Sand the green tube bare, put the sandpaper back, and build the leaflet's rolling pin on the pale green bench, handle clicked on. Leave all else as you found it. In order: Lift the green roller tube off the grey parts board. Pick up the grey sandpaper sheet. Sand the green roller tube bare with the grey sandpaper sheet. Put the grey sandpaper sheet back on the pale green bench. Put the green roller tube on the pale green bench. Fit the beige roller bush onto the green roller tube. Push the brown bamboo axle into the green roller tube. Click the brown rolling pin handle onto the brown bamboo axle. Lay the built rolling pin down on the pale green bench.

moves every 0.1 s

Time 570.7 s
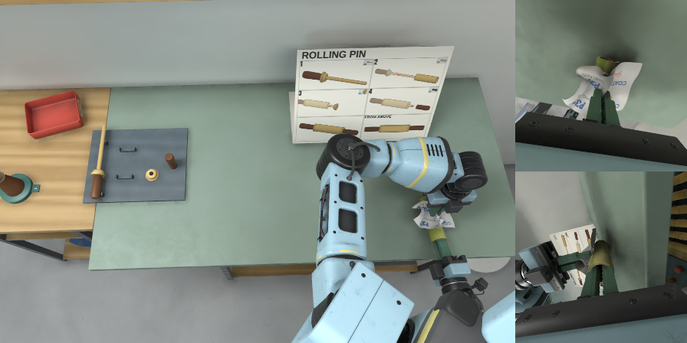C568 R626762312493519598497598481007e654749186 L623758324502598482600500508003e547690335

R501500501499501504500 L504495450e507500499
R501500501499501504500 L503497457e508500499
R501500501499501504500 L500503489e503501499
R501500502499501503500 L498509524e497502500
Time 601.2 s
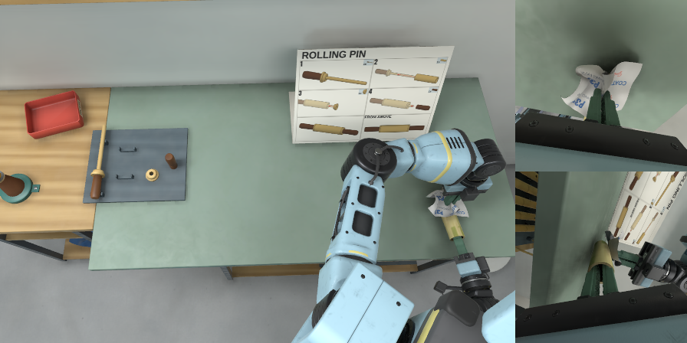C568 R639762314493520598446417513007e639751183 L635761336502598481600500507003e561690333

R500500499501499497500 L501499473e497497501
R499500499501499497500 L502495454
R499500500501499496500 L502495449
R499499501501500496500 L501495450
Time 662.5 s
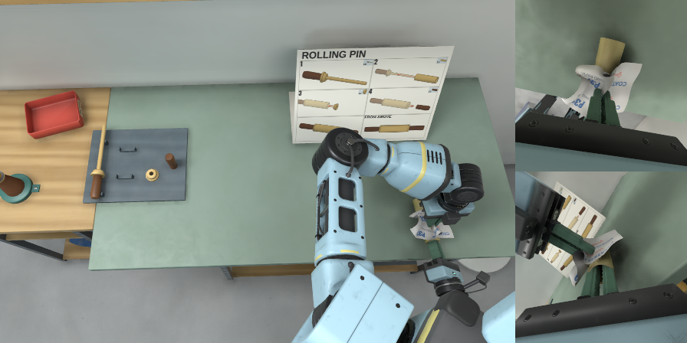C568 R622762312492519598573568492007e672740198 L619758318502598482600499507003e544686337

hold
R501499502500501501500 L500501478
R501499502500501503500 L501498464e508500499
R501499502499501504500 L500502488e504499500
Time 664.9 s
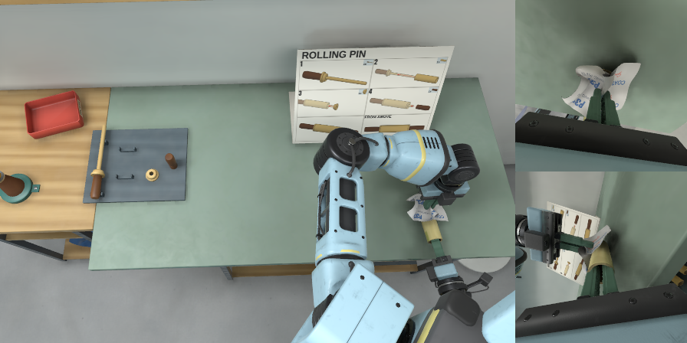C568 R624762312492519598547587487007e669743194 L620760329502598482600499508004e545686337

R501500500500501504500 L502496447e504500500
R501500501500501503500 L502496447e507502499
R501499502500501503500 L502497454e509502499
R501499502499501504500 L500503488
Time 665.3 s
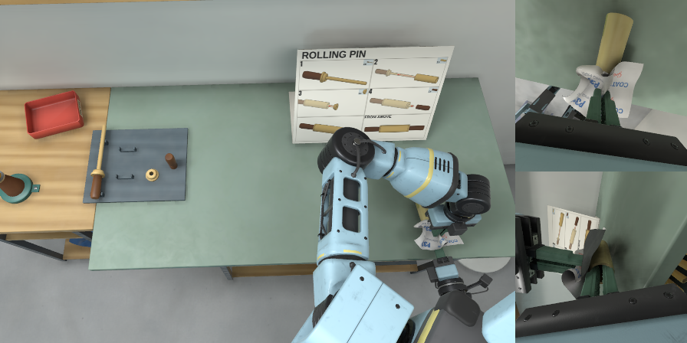C568 R624762312492518598542590487007e668744193 L621757311502598482600499508003e547685337

R501499502499501504500 L498509524
R501499503499501504500 L496513546
R500499501499501504500 L496515551
R501499500499501504500 L496515549
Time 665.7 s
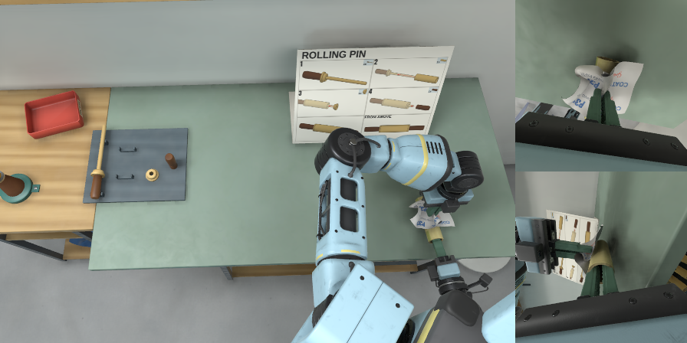C568 R624762313492519598537592485007e667744193 L621760329502598481600499507003e546686337

R501500500499501504500 L496514543
R501500500500501503500 L497508509
R501500500500501503500 L500501472e500498500
R501500500500501504500 L502497452e502497500
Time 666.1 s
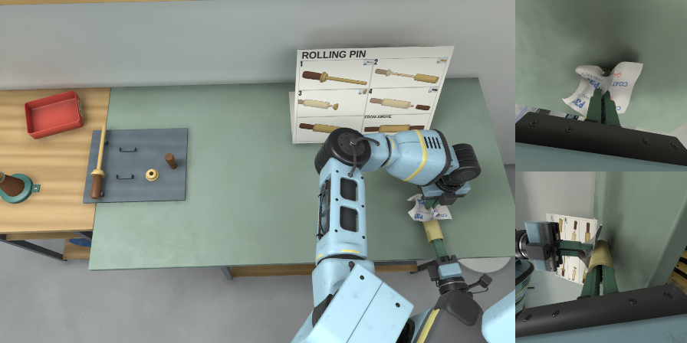C568 R624762312492519598532593484007e667744192 L621760329502598482600499508003e546686337

R501500500500501504500 L503496447e505500500
R501500501500501504500 L503496447e507502499
R501500501499501504500 L502497454e509502498
R501499502499501504500 L500503489
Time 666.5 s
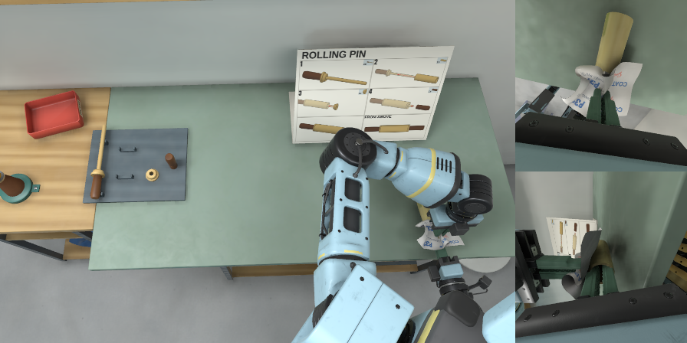C568 R625762312492519598526595484007e665745191 L623756311502598482600499508003e548685336

R501499502499501504500 L498510525
R501499502499501503500 L496513546
R500499501499501503500 L496514549
R500499500499501504500 L495515550
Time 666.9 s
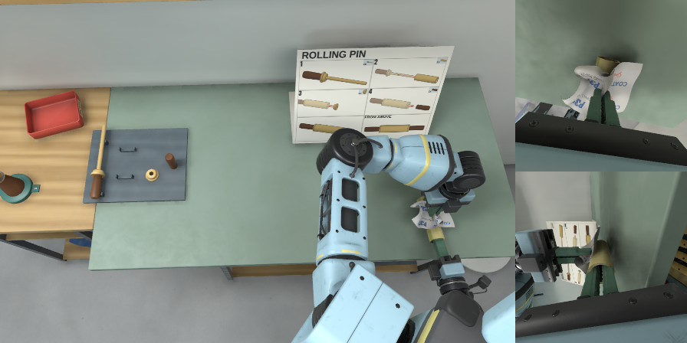C568 R625762313493519598520596482007e665745191 L622760329502598481600499507003e547686336

R501500500500500504500 L496514543
R501500500500500504500 L498508509
R501500500500501504500 L501501472e500498501
R500500500500501504500 L502497451
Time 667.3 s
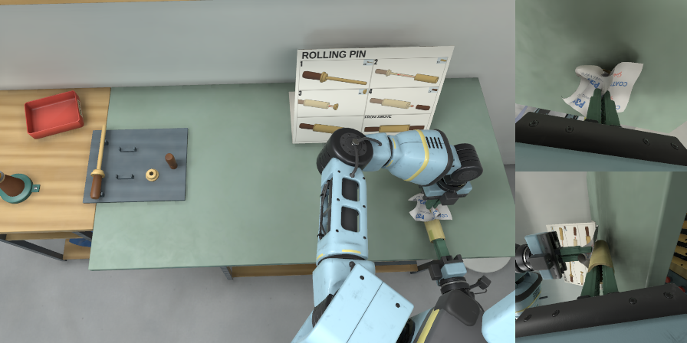C568 R626762312493519598514597482007e664745191 L622760329502598482600500508003e547686336

R501500500500500504500 L502497450
R500500501500500502500 L502500468
L500503487
hold
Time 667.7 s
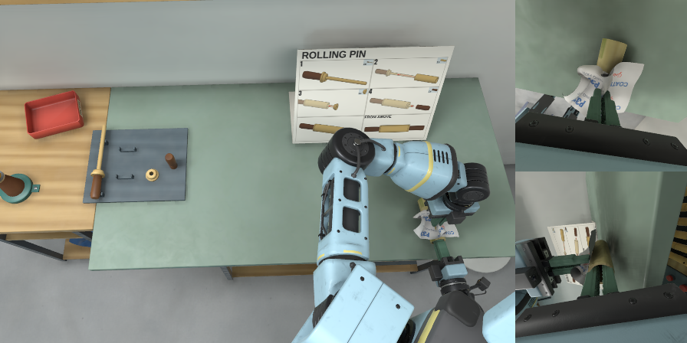C568 R626762312493519598512598482007e663746189 L622758319502598482600500508003e548685337

hold
L500505497
hold
L500504493
R500499502499500502500 L501501475
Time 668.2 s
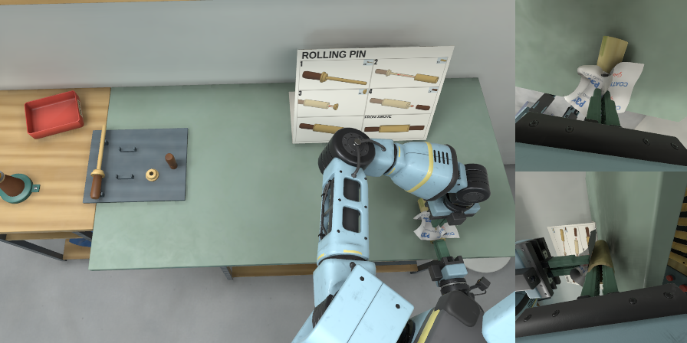C568 R626762312493519598512598482007e663746189 L622758317502598482600500508003e548685337

R501499502499500503500 L502499466
R501500502499501504500 L501504493
R500499502499501504500 L499510527
R500499502499501504500 L496514547
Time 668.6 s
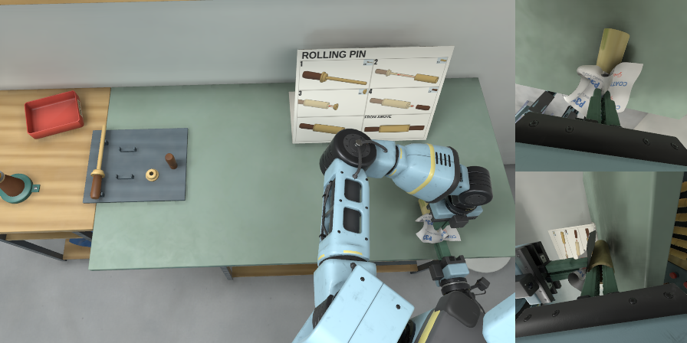C568 R626762312493519598506598482007e662746189 L623758319502598481600499507003e549686336

R500499501499500504500 L496515550e497501500
R500500500499500504500 L496515549e501501500
R500500500499500504500 L496514540
R500500500500501504500 L498507505
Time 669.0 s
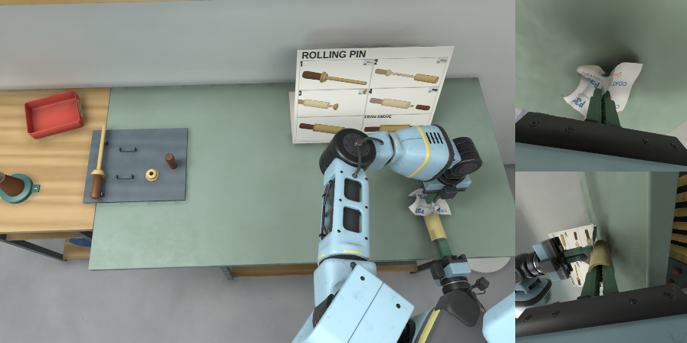C568 R626762313493520598500598480007e663746189 L622761337502598481600499508003e548686336

R500501500500501504500 L501501470
R500500500500500504500 L502497451
R501500501500500504500 L502496447
R501500502499500504500 L503496447
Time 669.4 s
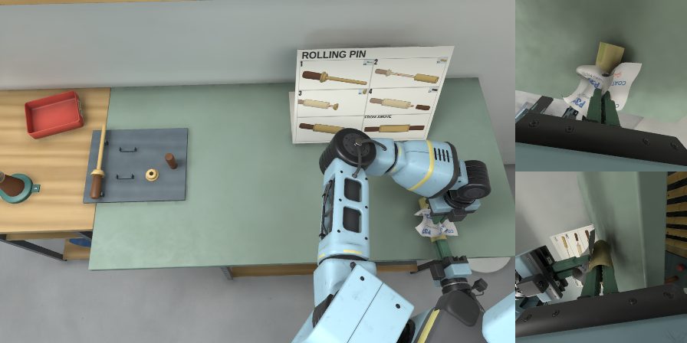C568 R626762312492518598494598481007e661747188 L624758318502598482600499508003e548686336

R501500502499501504500 L502498457e509500498
R501500502499501504500e503498503 L499504493e503499499
R501499502499501504500 L497510527
R501499502498501503500 L496514547
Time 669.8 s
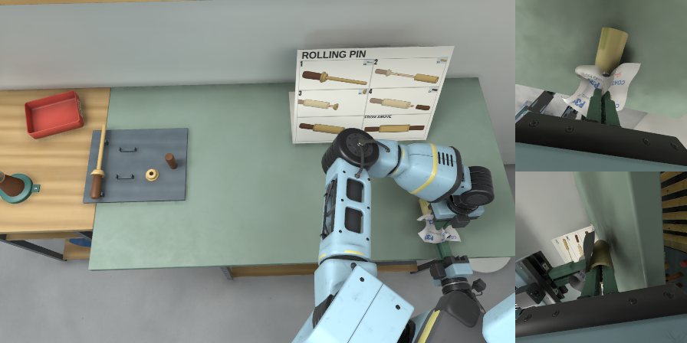C568 R627762312493518598488597481007e661747188 L624758319502598481600499507003e550685336

R501499501499501503500 L496515550
R502500501499501504500 L496515550
R502500501499501504500 L496514540
R502500501500501504500 L498507505
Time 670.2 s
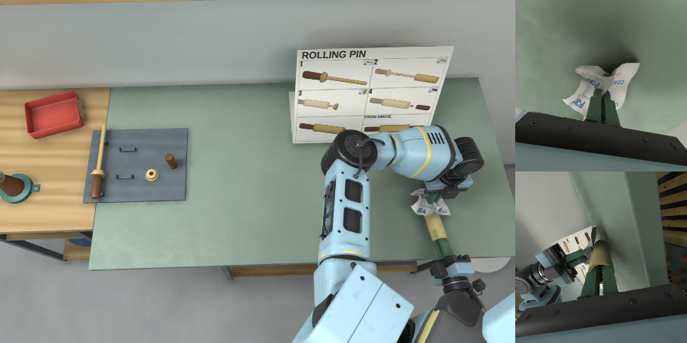C568 R627762313492520598482596479007e661747189 L623761336502598481600500508004e549686336

R502501500500501504500 L500501470e499498501
R501500500500501503500 L502497451
R501500501500501503500 L503496448
R501500502499501504500 L503496448
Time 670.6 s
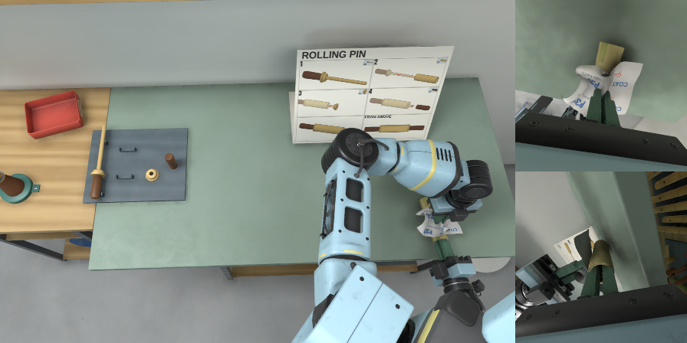C568 R627762312492518598477595480007e660747187 L625758318502598482600499508003e550685336

R501500502499501504500 L502498457
R501500502499501504500 L500504492
R501499502498502504500 L498510526
R500499502498502504500 L496514547
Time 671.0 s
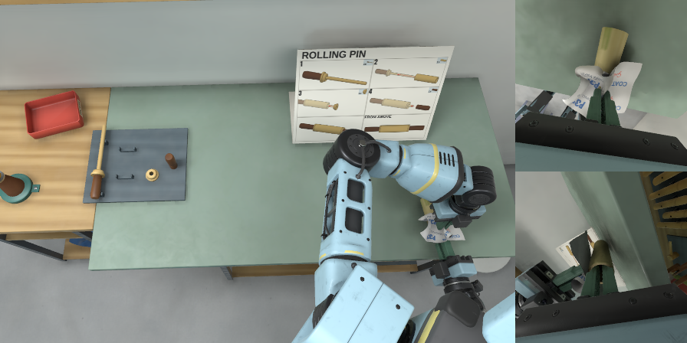C568 R628762313492518598472594480007e659748187 L625757316502598481600499507003e550686336

R501500501499501503500 L495515550e497502500
R501500500499501504500 L495516550e501502499
R501500500499501504500 L496514540
R501500500499501504500 L498507505
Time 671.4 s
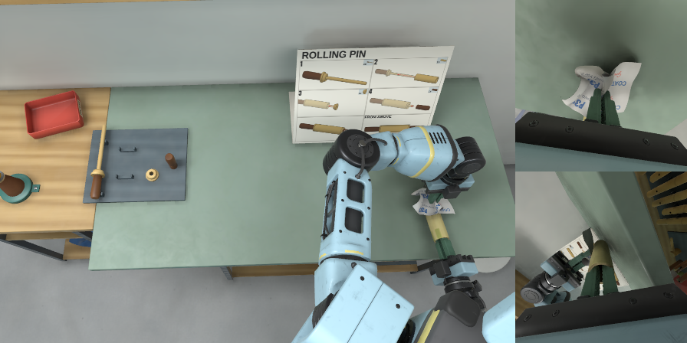C568 R628762313493519598466592479007e659748187 L624761337502598481600499508003e550686336

R501501500500501504500 L500501470
R501501500500501504500 L502497450
R501500501500501503500 L502496447
R501500501499501503500 L502496448e508499499
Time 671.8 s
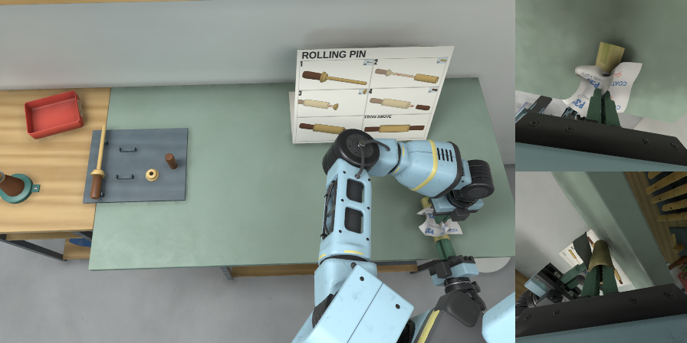C568 R628762312493518598461590480007e657748186 L625758318502598482600499508003e550686336

R501500502499501504500 L502498456
R501500502499501504500 L500504492
R500499502498501504500 L498511526
R500499503498501504500 L497514547
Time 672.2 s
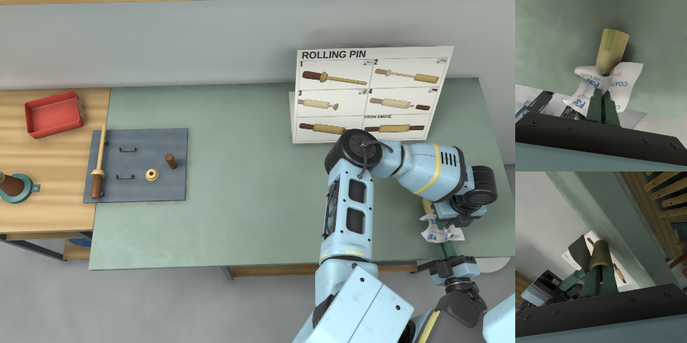C568 R629762313493518598455587480007e656749186 L626758319502598481600499507003e551685336

R500500501499501503500 L496515549
R500500500499500504500 L496516549
R500500500499500504500 L497514540
R500500500499500504500 L499507505e502500500
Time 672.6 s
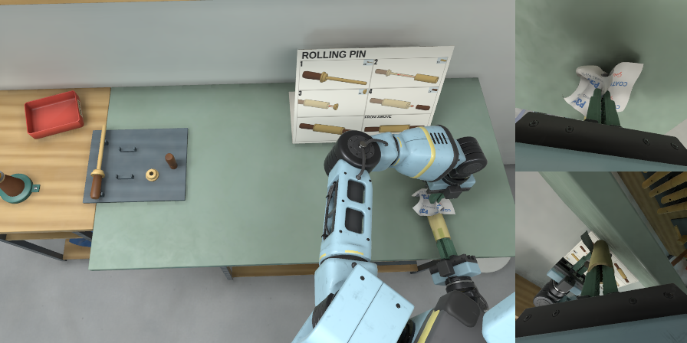C568 R629762313493519598450584480007e656748186 L625761337502598481600500508003e551687336

R500500500499501504500 L501501470
R500501500500501504500 L503497451
R500501500500500503500 L503497452
R500500501499500502500 L502500469
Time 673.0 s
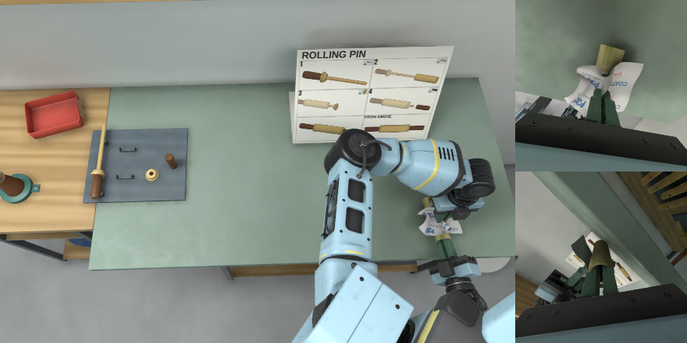C568 R629762312493518598446582481007e654749185 L626758320502598482600500508003e551685336

hold
hold
hold
hold
hold
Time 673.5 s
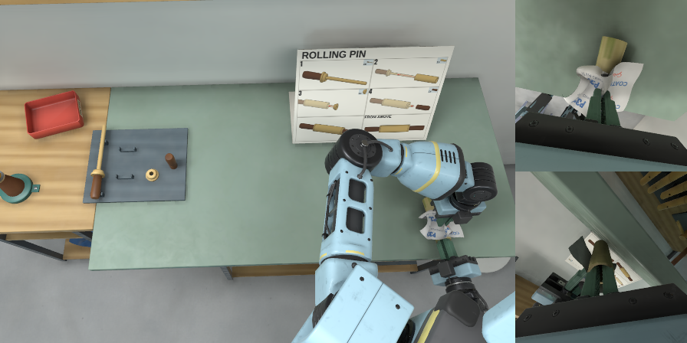C568 R629762312493518598445581481007e655749185 L626758319502598482600500508004e551685336

R500500502499500501500 L501501478
R500500502499500502500 L502499464
R500500502499500503500 L501503489
R501500502498500503500 L498510524e497500500
